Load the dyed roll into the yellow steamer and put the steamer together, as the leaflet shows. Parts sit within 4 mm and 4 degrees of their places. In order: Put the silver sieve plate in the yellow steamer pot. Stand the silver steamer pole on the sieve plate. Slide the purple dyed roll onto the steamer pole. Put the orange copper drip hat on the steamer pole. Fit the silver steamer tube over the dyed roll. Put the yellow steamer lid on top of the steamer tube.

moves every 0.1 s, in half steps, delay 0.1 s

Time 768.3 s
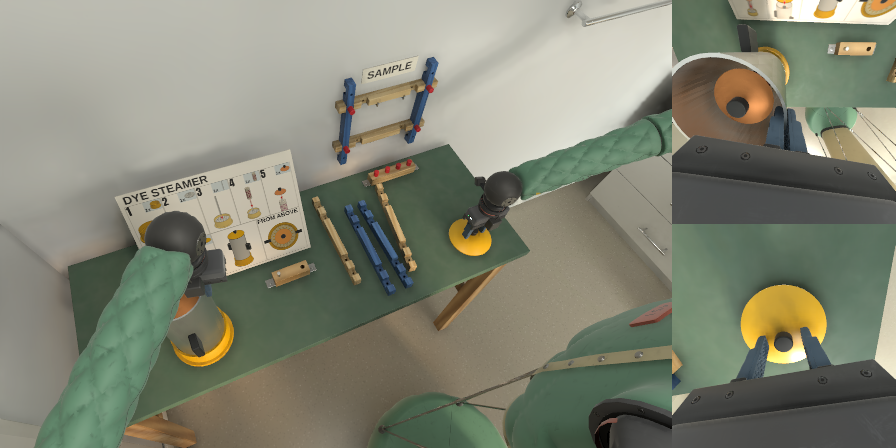C558 R618752405500600500591500541025e730638417 L448695329500600500598500521004e438630203

L501498498
hold
hold
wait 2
L501494498
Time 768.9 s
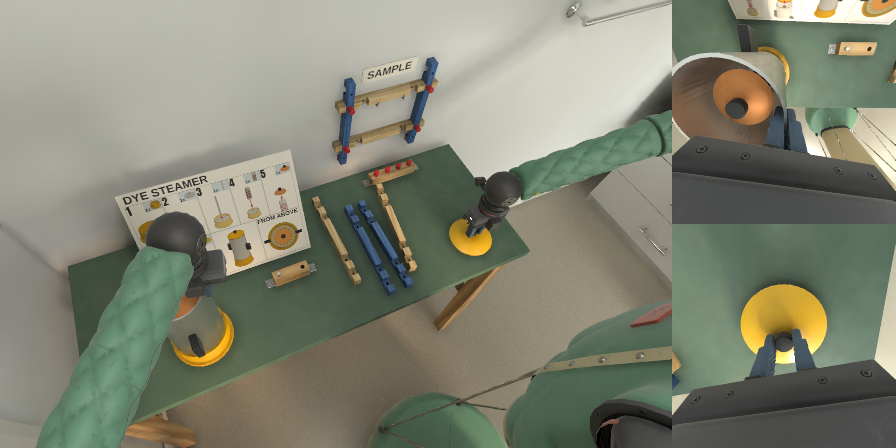C558 R619752405500600500591500541023e730638417 L448695329500600500598500521004e438630203

hold
hold
hold
L503498499500500500520
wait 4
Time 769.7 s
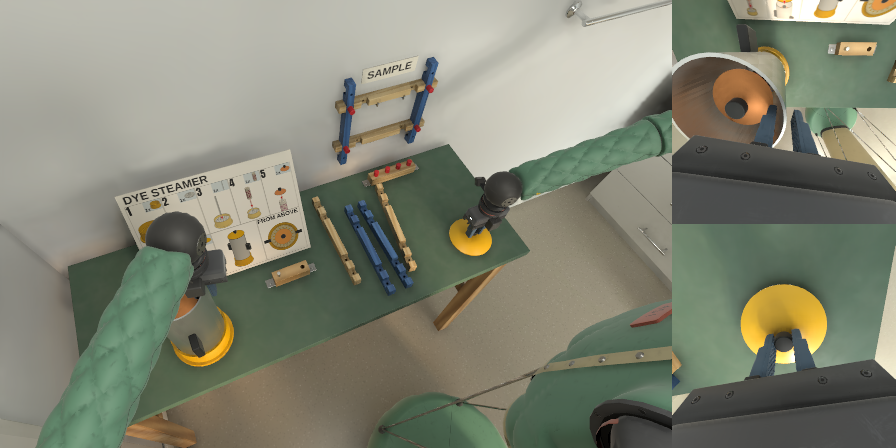C558 R619752405500600500591500541023e730638417 L448695329500600500598500521024e438630203

hold
R497488497 L501488498
R492466494 L502468496
R475442487 L502444496
R446422473 L502424496
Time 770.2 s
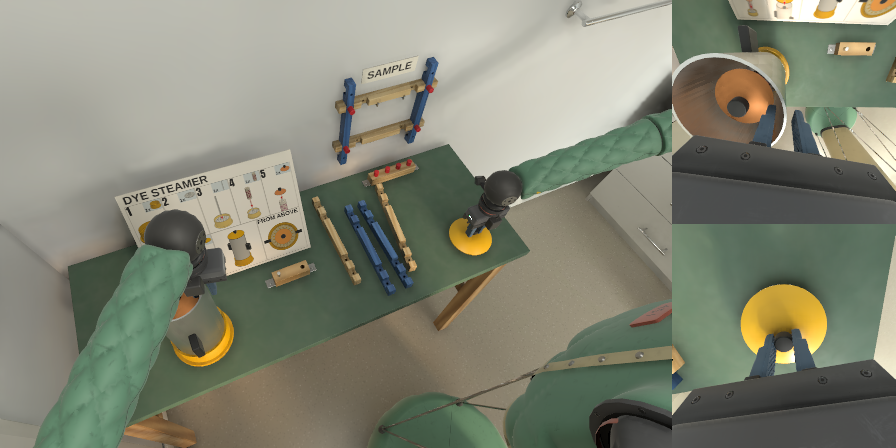C558 R616746404500600500591500541023e730637418 L448689329500600500598500521024e438628203

R421414462 L494422493502498501500
R405416457 L477440482500496500500
R398420454 L456464466500494500500
R396426454e393522537 L429488448500492500500
